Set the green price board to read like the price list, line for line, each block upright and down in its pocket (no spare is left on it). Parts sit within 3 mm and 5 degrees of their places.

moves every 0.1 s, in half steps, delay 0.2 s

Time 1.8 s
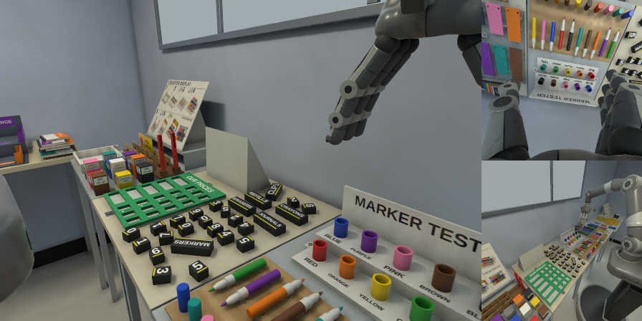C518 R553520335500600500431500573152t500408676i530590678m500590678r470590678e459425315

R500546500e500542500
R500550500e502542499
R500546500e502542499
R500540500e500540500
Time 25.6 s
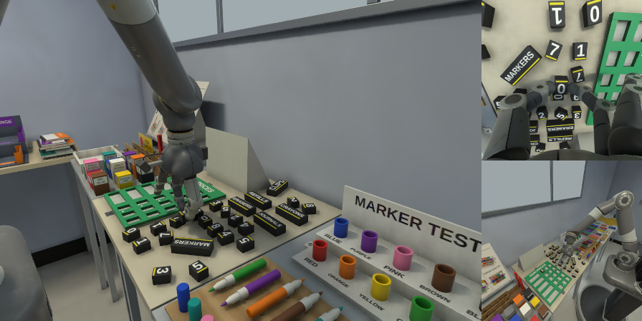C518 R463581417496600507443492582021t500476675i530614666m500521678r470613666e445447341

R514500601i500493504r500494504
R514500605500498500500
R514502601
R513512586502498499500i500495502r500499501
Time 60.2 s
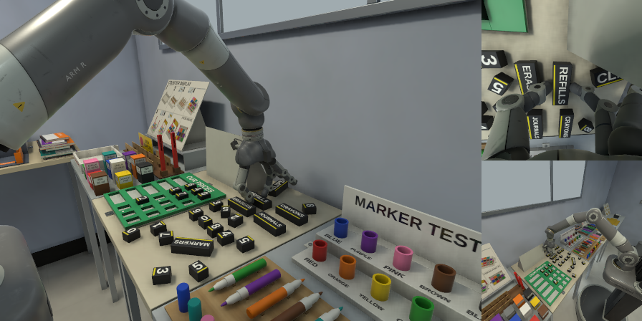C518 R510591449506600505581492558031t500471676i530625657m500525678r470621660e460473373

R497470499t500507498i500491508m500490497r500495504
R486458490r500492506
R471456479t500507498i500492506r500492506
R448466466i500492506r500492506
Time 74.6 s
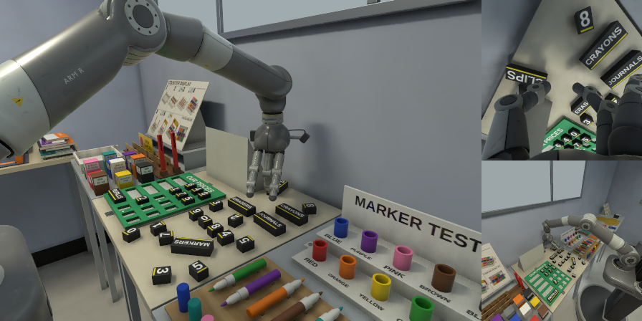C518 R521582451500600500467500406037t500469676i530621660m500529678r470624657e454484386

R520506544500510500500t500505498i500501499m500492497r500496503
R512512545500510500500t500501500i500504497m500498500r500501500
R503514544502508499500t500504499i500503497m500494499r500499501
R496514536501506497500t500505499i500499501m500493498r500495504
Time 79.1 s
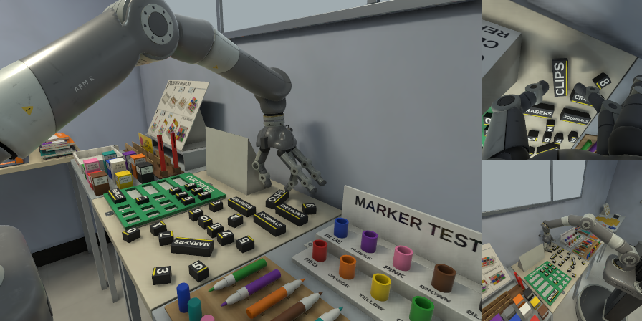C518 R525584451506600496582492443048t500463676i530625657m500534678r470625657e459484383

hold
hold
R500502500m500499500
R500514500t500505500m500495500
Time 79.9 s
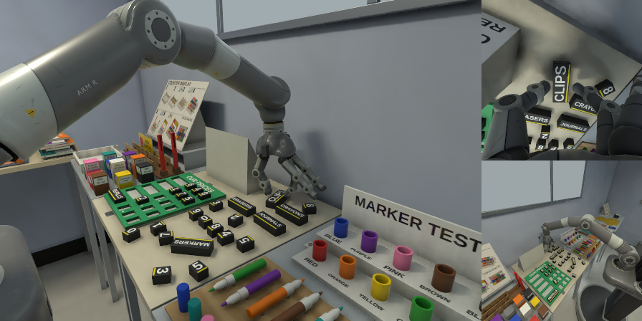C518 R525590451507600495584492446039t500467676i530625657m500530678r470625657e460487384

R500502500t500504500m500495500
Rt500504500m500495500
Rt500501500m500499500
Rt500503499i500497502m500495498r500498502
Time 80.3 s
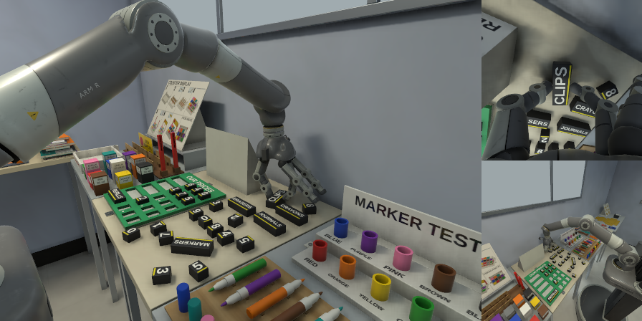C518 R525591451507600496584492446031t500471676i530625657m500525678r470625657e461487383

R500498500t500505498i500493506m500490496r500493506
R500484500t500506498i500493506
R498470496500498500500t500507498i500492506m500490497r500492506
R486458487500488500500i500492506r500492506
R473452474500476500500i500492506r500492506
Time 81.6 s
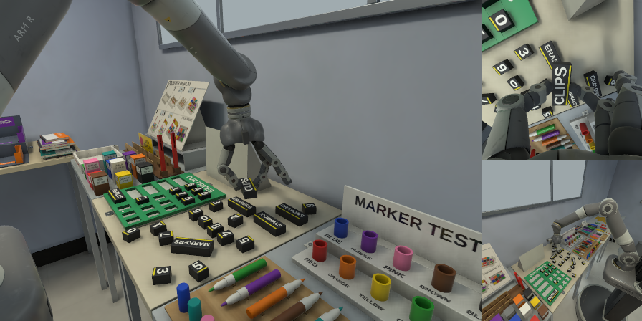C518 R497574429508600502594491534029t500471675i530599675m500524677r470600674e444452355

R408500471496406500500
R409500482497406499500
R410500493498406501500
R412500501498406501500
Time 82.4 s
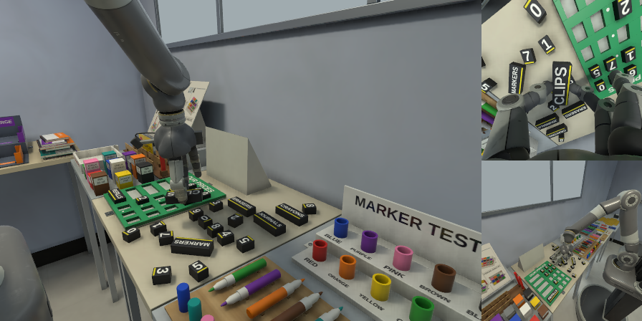C518 R456574423501600508474492596029t500471675i530595676m500524677r470600675e434443342

R420500550501406502500
R420500559501406502500
R422500572501406502500
R423502581501406502500
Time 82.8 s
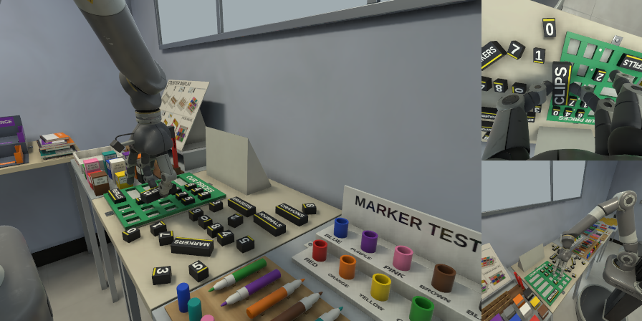C518 R438574432496600507416493554029t500471675i530595676m500524677r470600675e440447349

R425514589503406501500
R426530597503406501500
R434542591503418501500
R449548576502436499500
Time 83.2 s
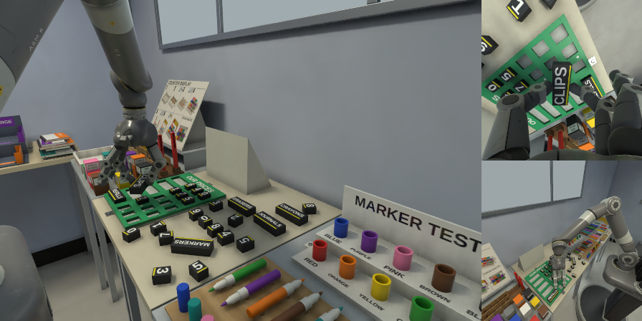C518 R421576451491600502402492484029t500471675i530595676m500524677r470600675e446461368

R469538552503458501500
R483528532503476501500
R494516514503488501500
hold
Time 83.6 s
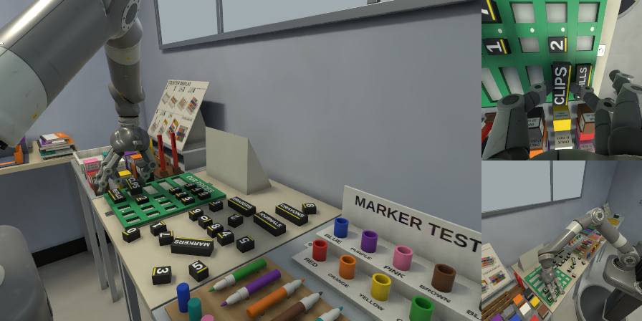C518 R411585466491600498418491444029t500471675i530595676m500524677r470600675e446474383

hold
R501498497502502499500
hold
hold
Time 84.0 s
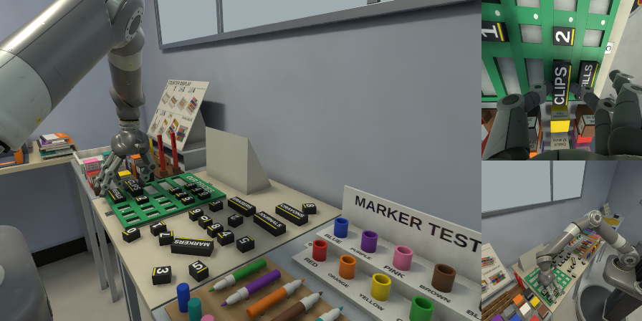C518 R410586467491600499420492441029t500471675i530595676m500524677r470600675e446474383

R502502499
R501504497
R501506497
R500506500
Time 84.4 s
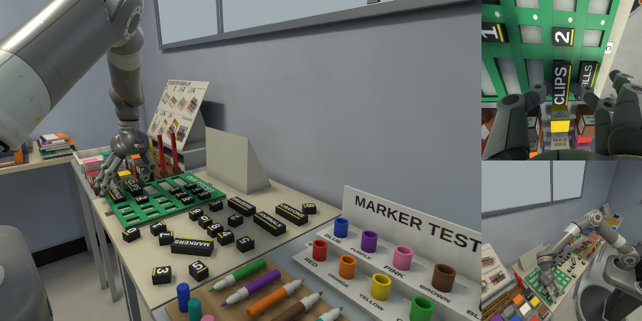C518 R410587466491600499419492441029t500471675i530595676m500524677r470600675e446474383

R500506500
R500506500
R500504500496498497500
R498504501495498496500
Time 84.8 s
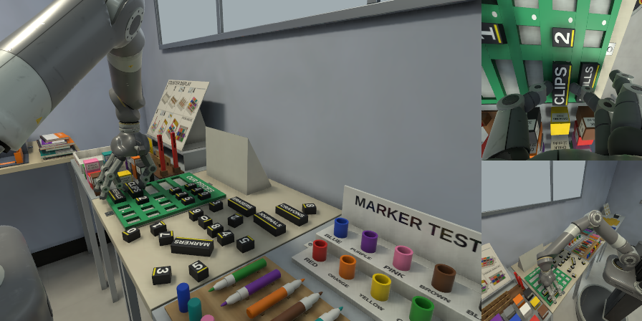C518 R410588466491600499419492441029t500471675i530595676m500524677r470600675e446475384

R498502501496500497500
hold
hold
hold
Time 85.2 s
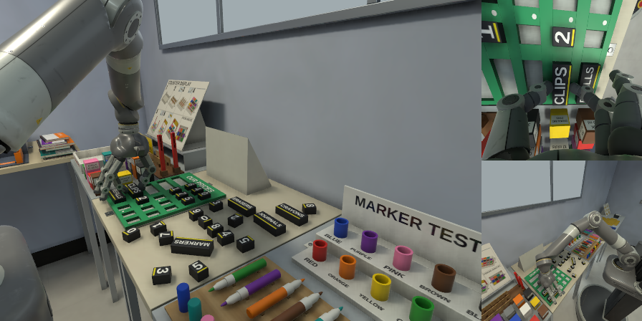C518 R410589466493600497420492441029t500472675i530595676m500524677r470600675e444476385

R500502500t500505499m500493499
Rt500502500m500498500
Rt500499500m500501500
R500498500t500497500m500502499
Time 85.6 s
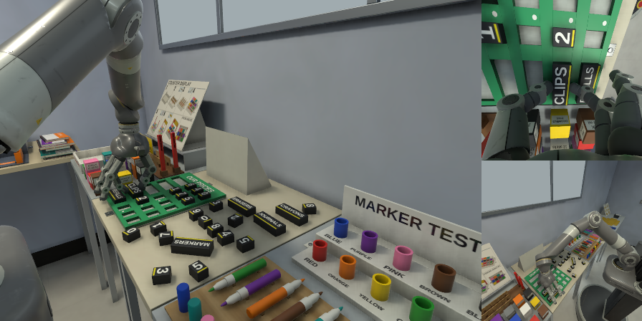C518 R410589466493600496420492441030t500472675i530595676m500525678r470600675e444476385

R500494500t500496500m500502499
R503490501
R506476495500506500500t500499500i500512494m500503500r500510494
R511466483500516500500t500499500i500520489r500517489
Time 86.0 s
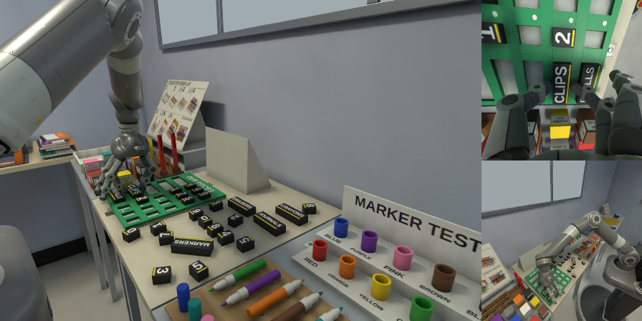C518 R410588467493600497420492441035t500469676i530595676m500527677r470600675e444475385

R528474458500536500500i500520488m500502501r500518487
R545492434500558500500i500516489r500513491
R560500417500576500500i500511491m500501500r500510492
R567500404498586501500i500508494
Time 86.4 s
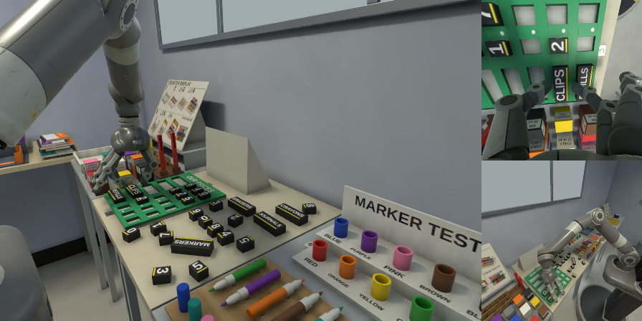C518 R415583460492600498409492459039t500468676i530614665m500530678r470616664e446467376

R567498400498590501500r500504497
R567498400498590501500
R568500401498590501500i500501499
R568500401498590501500i500501499r500501499
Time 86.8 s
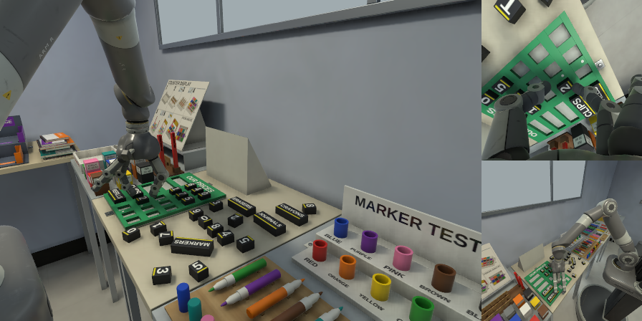C518 R429583439493600504403492524039t500467676i530624658m500530678r470624657e444453357

R568500401498588501500
R567500400497588499500
R567500400497590499500
R566500402498590501500
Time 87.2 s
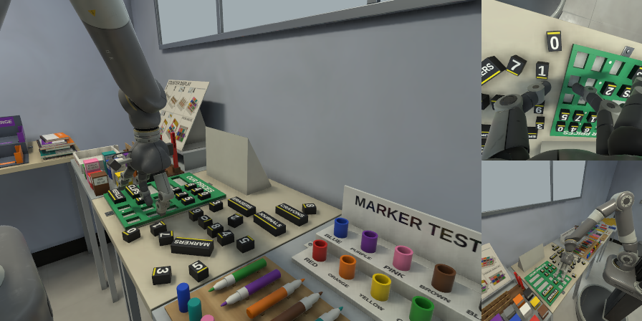C518 R445583417496600508442491581039t500467676i530624657m500530678r470623659e436444341

R566498402498590501500
R568500401498590501500
R567500404498588501500
R566500405497586499500
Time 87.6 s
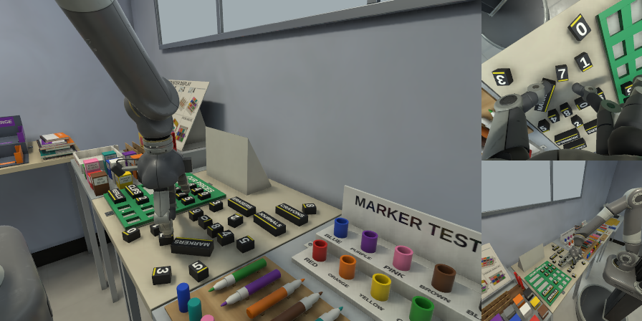C518 R460583395501600508509491599039t500467676i530625657m500530678r470623659e428439331

R555500419497572499500
R542502438499556498500
R529510460499536498500
R516516478497520499500
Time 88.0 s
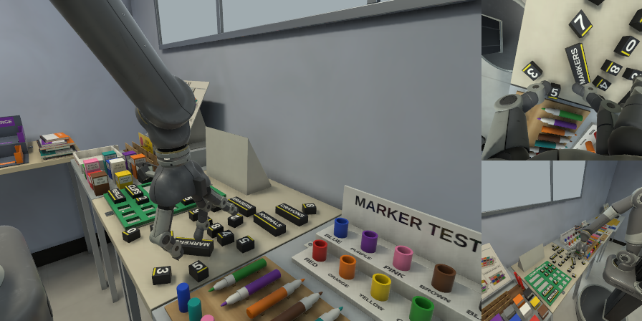C518 R473583376505600507564492576039t500467676i530625657m500530678r470623659e425438326

R507512492
R502504499
R500500500500500500500
hold
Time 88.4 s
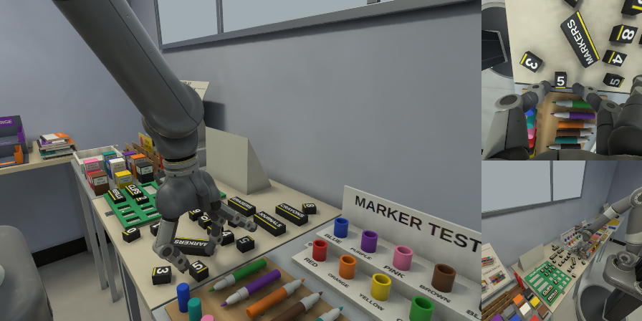C518 R476586371506600505574492567039t500467676i530625657m500530678r470623659e428439327

hold
R498514501t500504500m500497500
R498528501t500505500m500496500
R501528502
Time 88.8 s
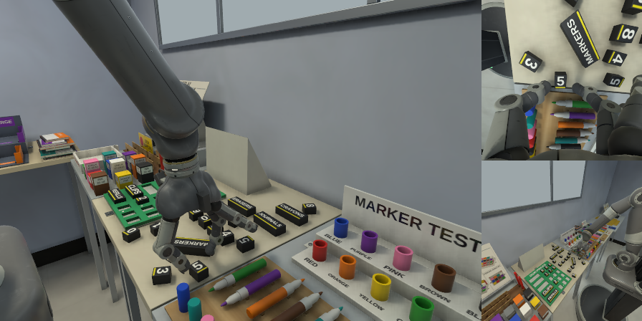C518 R476586371506600505574492566039t500467676i530625657m500530678r470623659e429439328

R500516500t500505500m500496500
R499508498t500505500m500496500
R500502500m500496500
Rt500505500m500496500
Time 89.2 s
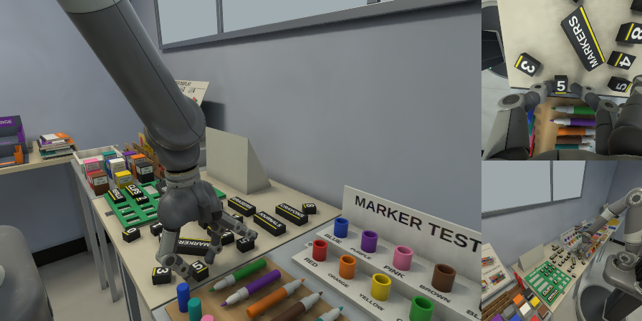C518 R476591371505600505574493566029t500473676i530625657m500525678r470623659e433440330

Rt500505500m500496500
Rt500501500m500499500
R500498500t500503499i500496503m500494498r500499500
R500486500t500504498i500493506m500491497r500495505
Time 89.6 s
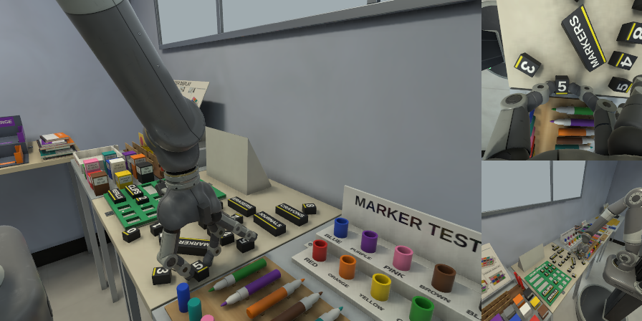C518 R476591371506600505574492566023t500477676i530625657m500523678r470623659e433440330

R499470503500502500500i500493506r500491507
R495458512500510500500t500506498i500492506m500491497r500492506
R489456526500518500500i500492506r500492506
R478470550500534500500i500492506r500492505
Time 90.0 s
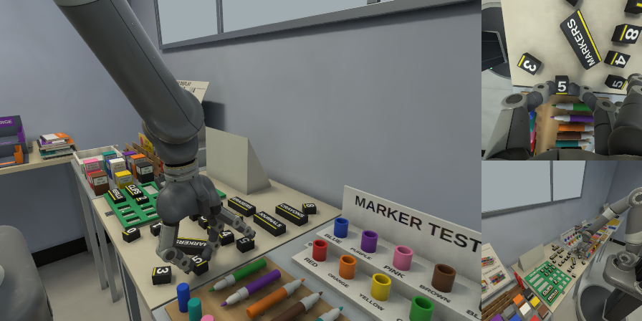C518 R476585373506600505577492564022t500477676i530617663m500522678r470614666e427439327

R471486569500548500500i500492505r500493504
R468496577498554501500i500492505r500495503
R466500578500554500500i500492505r500494503
R465500579502556499500i500492505r500493504
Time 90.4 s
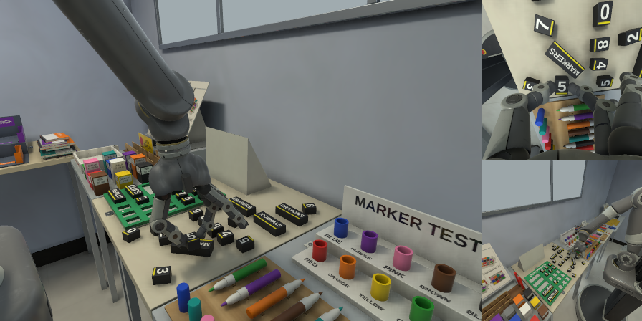C518 R470581386507600502593492536021t500477676i530607670m500522678r470606671e426439331

R461500586501562502500i500493504r500495503
R459502591501566502500r500495502
R460502597502568499500
R456500602502572499500
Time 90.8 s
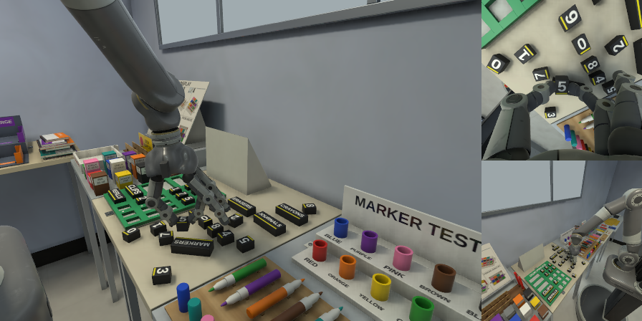C518 R462581405507600499599492490021t500477676i530599675m500522678r470599675e429442342

R455498605503574501500i500498500r500497501
R456502602503572501500e503532571
R463512585500562500500i500498501e503534566
R473520566500548500500
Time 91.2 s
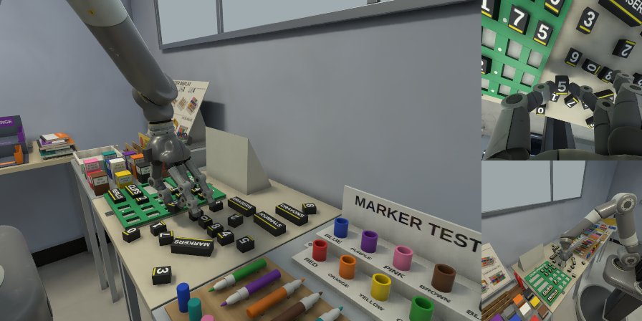C518 R452581428506600495578492438021t500477676i530596675m500522678r470595676e429448358

R484524542502530499500
R490522523503516501500
R496512509
R499504503502502499500
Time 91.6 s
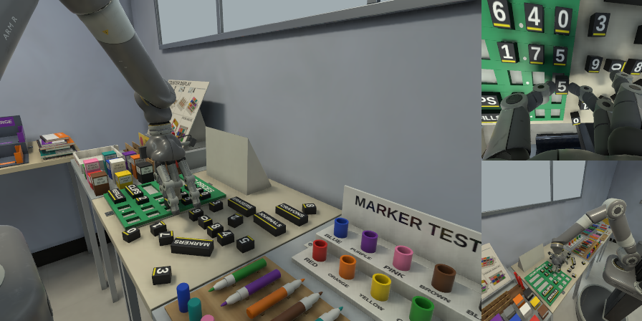C518 R447586438504600493559492420021t500477676i530596676m500522678r470595676e429454368

R500500500502500499500
hold
hold
R500502500
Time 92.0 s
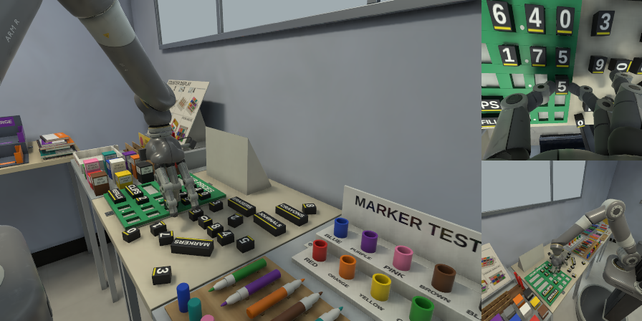C518 R447587439505600494559492420021t500477676i530596676m500522678r470594676e429454369

R498504501500502500500
R498506501
R500506500
R501506497
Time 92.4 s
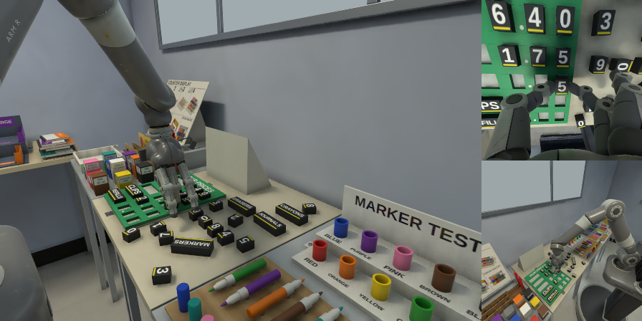C518 R447588439504600494558493419021t500477676i530596676m500522678r470594676e429455369

R500506500
R500504500
hold
hold
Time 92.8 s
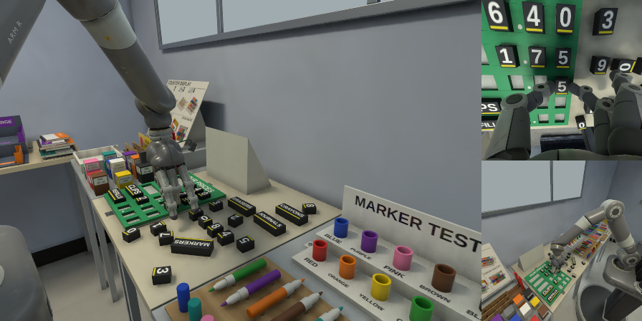C518 R447589439504600494558492419021t500477676i530596676m500522678r470594676e429455370

R500500500t500504499i500499500m500493498
R500502500t500501500i500499500m500498500
Rt500499500i500501500m500501500
Rt500498500i500501500m500502500
R500496500t500497500m500503500
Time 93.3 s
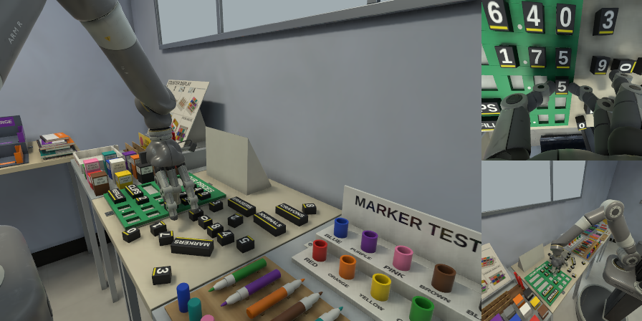C518 R447589439505600494558493419023t500477676i530595676m500523678r470594676e429455370

R502488499t500495500m500504500
R508474498500504500500t500489500i500514492m500509500r500514493
R519464497500510500500i500521487m500508500r500520489
R546476494500524500500i500520487m500506500r500522486
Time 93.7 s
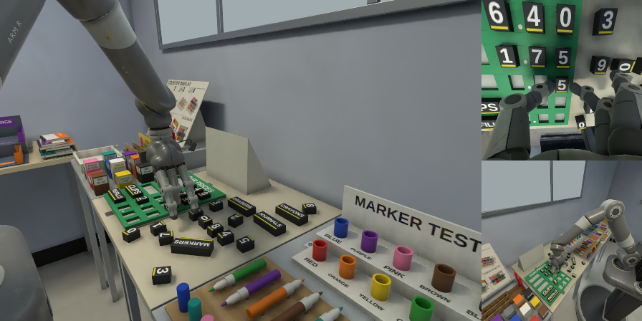C518 R447587439504600494558492419030t500473676i530596676m500526678r470595676e429454368

R576494490500540500500i500515489r500516489
R596502486498552501500i500510492r500511491
R612500485500558500500r500507494
R615500483500560500500i500504497
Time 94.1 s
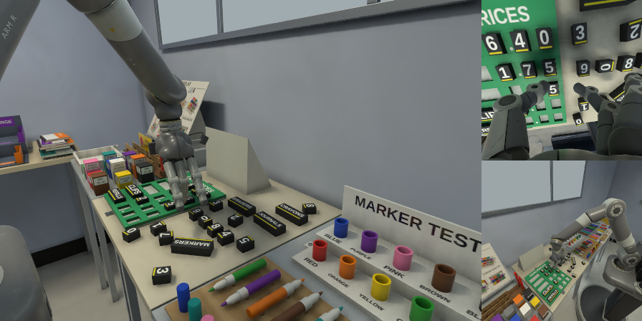C518 R460583437503600493537492408045t500464676i530619662m500533678r470620661e433455368

R615500483500560500500i500502498r500505496
R616500485500560500500e548526509
R615500483500560500500e550530510
R615500483500560500500r500501499e548534511
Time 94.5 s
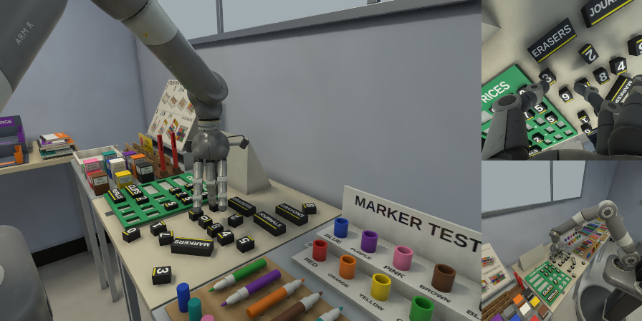C518 R485583434499600492492492401046t500464676i530624658m500534678r470622659e442460370

R615500483499560498500e548538511
R615502483501560497500
R611502483502558499500
R594500485502550499500
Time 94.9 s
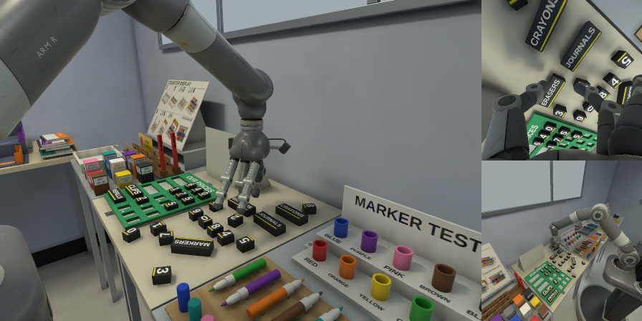C518 R511583430495600493447491416046t500464676i530624657m500534678r470625657e454469373

R573502489499538498500
R546510494499524498500
R525518496502514499500
R511512499
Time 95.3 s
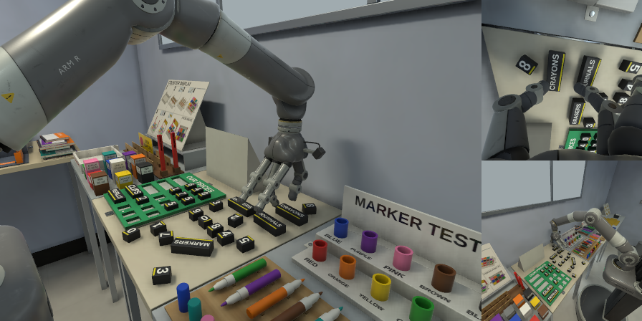C518 R530584427493600495421491439046t500464676i530624657m500534678r470625657e462478375

hold
R500500500
R499500498
R499502498t500505500m500496500
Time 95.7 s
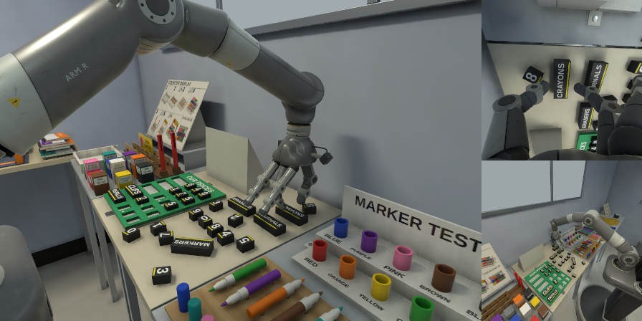C518 R532586427493600496419492442046t500464676i530624657m500534678r470625657e463479375

R500514500m500495500
R501526502t500505500m500495500
R500526500t500505500m500495500
R500518500t500505500m500495500
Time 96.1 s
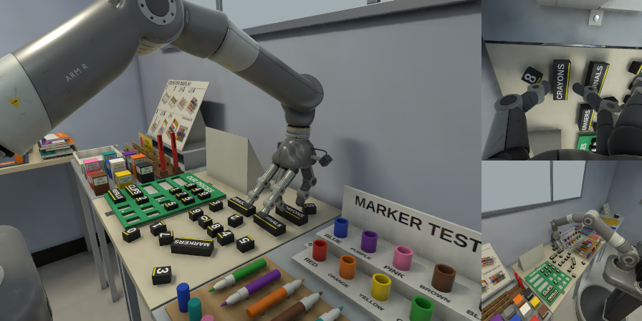C518 R532589427493600496419492442038t500468676i530624657m500529678r470625657e464480376

R500508500t500505500m500495500
Rt500505500m500499500
Rt500502499i500499501m500496498r500499501
R500498500t500504498i500495505m500491497r500496504
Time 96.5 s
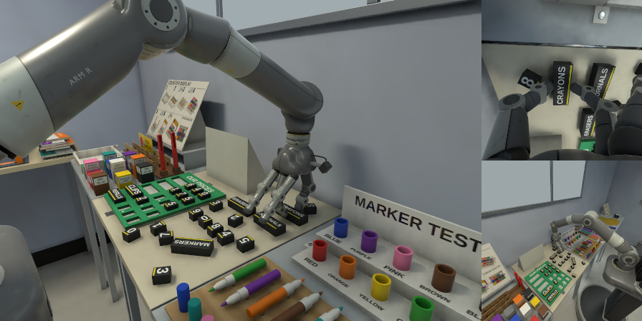C518 R532591427493600496419492442031t500472676i530624657m500527678r470625657e464481376

R500486500t500505498i500493506m500488496r500493506
R496470502t500506498i500493506m500489497r500491507
R485458506i500492506r500490508
R470456511i500492506r500493505
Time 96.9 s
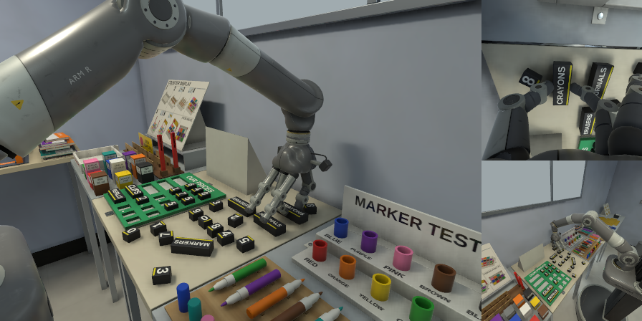C518 R532588427494600496419492442029t500472676i530618662m500525678r470616664e463480376

R447468523i500492506
R424484533i500492505r500498501
R402494542i500492505r500497502
R391498546501500502500r500496502
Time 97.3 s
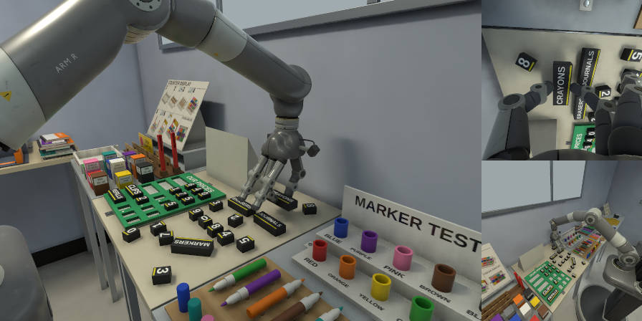C518 R520581432494600496419493442029t500472676i530609669m500525678r470609670e456473376

R387500547i500494503r500496502e437478517
R388500549
R386500550i500496502r500496502
R387500547501498502500i500495502r500495503e423492525
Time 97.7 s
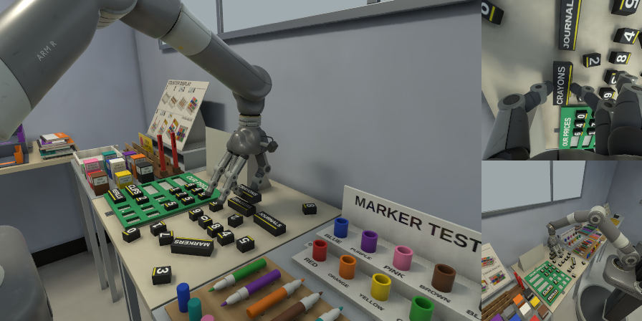C518 R496581442493600497419492442029t500472676i530601674m500525678r470604672e441468379

R387498547e405500534
R386498550501500502500e400508534
R388500549501500502500i500497501e399514530
R390500548e399522528
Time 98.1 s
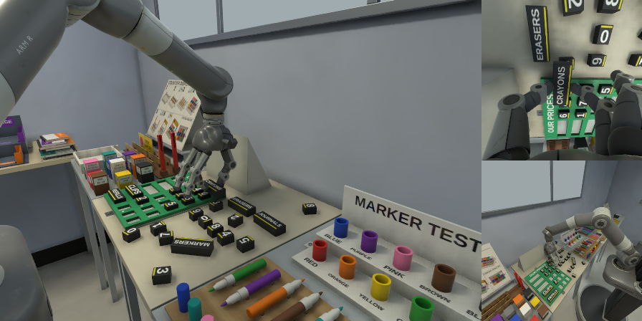C518 R470581453492600497419492442029t500472676i530596676m500525678r470600675e422467385

R387500547501500502500e399526523
R385500548e402532520
R388500549501498502500e403540517
R392502547e407544512
